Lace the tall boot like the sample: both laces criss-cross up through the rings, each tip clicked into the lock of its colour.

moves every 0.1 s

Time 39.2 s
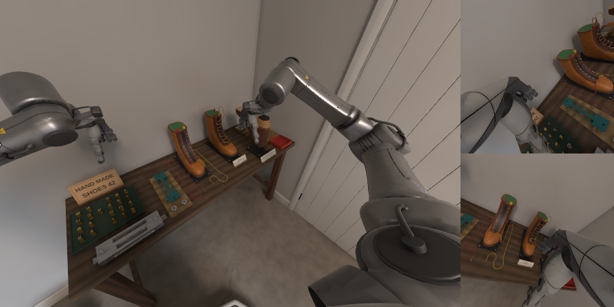C539 R514581380500600500465500594104t509490633i525612635m507613635r489613631e601563333 L393577350500600500535500406104t509510633i525388635m506387635r489387631e352552255 E480539

R500499499 L500499499
Li499500500m500502500
Li497500500m499521498r500511501
Li494500500m499547484r499545493
Li493500500m500559458r499564468
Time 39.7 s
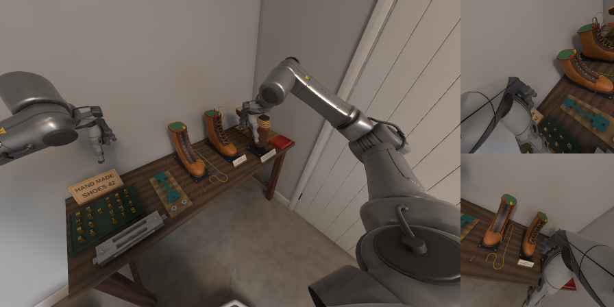C539 R514581380500600500465500594104t509490633i525612635m507613635r489613631e601563333 L392577350500600500535500406095t509510633i522388635m506410632r488402632e352552255 E480539

Lm501543453r500556443
Li497500500m501519465r501527448
Lm501504486r501505471
Lm500502493r501500491
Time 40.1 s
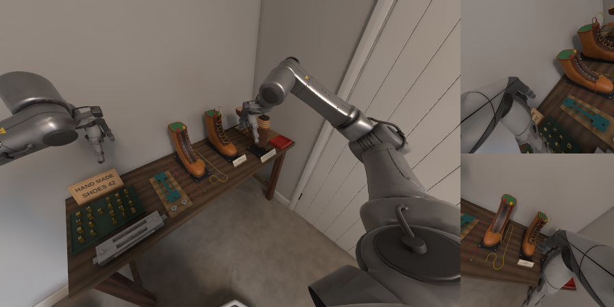C539 R514581380500600500465500594104t509490633i525612635m507613635r489613631e601563333 L393577350500600500535500406073t509510633i517388634m506453585r489457573e352552255 E480539

Lm500500495r501500498
Ri499500500m500498500 Lm500500496
Ri497500500m499479498r500489501
Ri494500500m498453484r499455493
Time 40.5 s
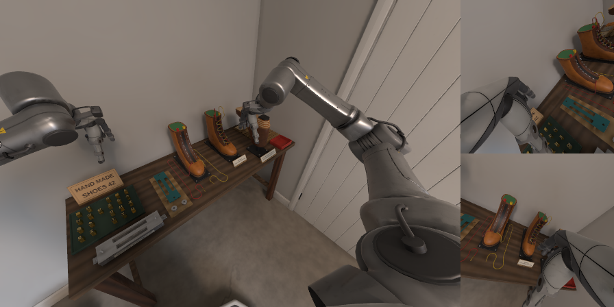C539 R514581380500600500465500594100t509490633i523612635m506601635r489607632e601563333 L393577350500600500535500406073t509510633i516388634m507453580r490457572e352552255 E480539

Ri493500499m500441458r499436468
Rm501457453r500445443
Rm502481465r501474448
Rm501496486r501494475
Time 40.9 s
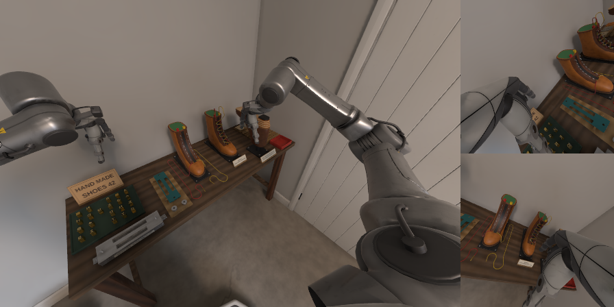C539 R514581380500600500465500594074t509490633i517612634m506548588r488543581e601563333 L393577350500600500535500406073t509510633i516388634m507453580r490457572e352552255 E480539

Ri499500500m500498493r501499493
Rm500499495r501500497
Rm500500496
B501497502
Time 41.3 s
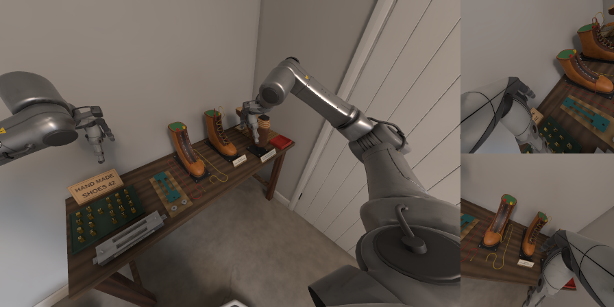C539 R514581380500600500465500594073t509490633i516612634m507547580r490543572e601563333 L393577350500600500535500406073t509510633i516388634m507453580r490457572e352552255 E480539

Rr500500499 B505489507
B509479514
B514469520
B518460525
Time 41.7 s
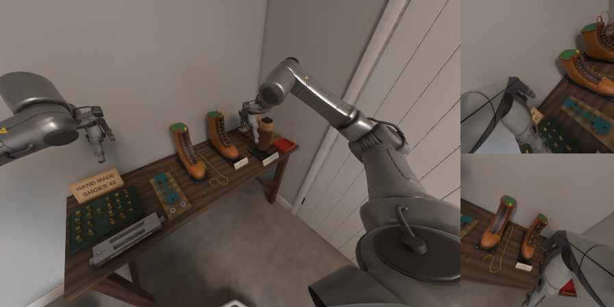C539 R514581381500600500465500594074t509490633i516612634m507547580r490543571e601563331 L393577351500600500535500406073t509510633i516388634m507453580r490457572e351552256 E480539

B522453529
B524447534
B526442537
B528440539
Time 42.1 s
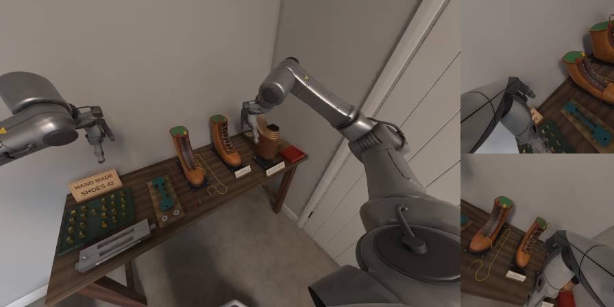C539 R514581380500600500465500594074t509490633i516612634m507547580r490543571e601563333 L392577350500600500535500406073t509510633i516388634m507453580r490457572e352552256 E480539

B529439539
B528439539
B527441538
B526445536
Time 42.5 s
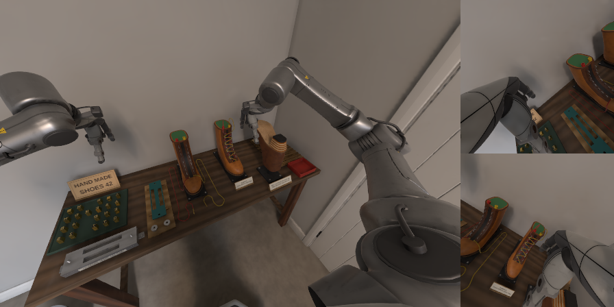C539 R514581380500600500465500594074t509490633i516612634m507547580r490543571e599563329 L392577350500600500535500406073t509510633i516388634m507453580r490457572e349552255 E480539

R499498497 L499499497 B523450532
B519457528
B515465522
B511475516
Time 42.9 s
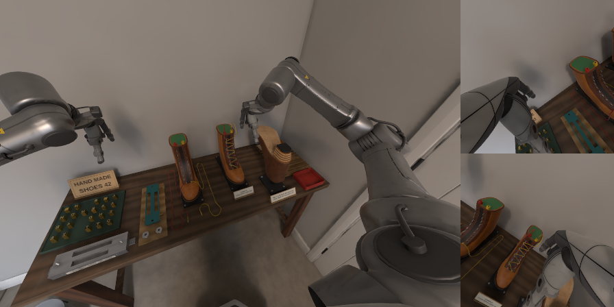C539 R514581380500600500465500594074t509490633i516612634m507547580r490543571e599563331 L392577350500600500535500406073t509510633i516388634m507453580r490457572e350552254 E480539

B507484510
hold
hold
hold
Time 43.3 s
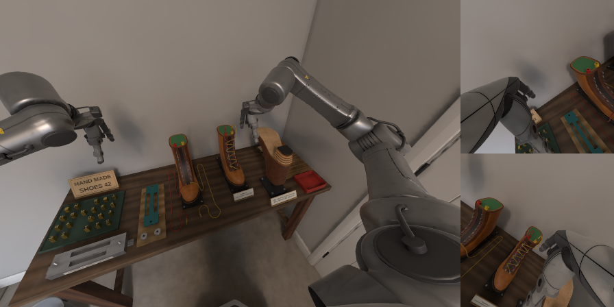C539 R514581380500600500465500594074t509490633i516612634m507547580r490543571e600563333 L392577350500600500535500406073t509510633i516388634m507453580r490457572e351552255 E480539

hold
hold
hold
hold
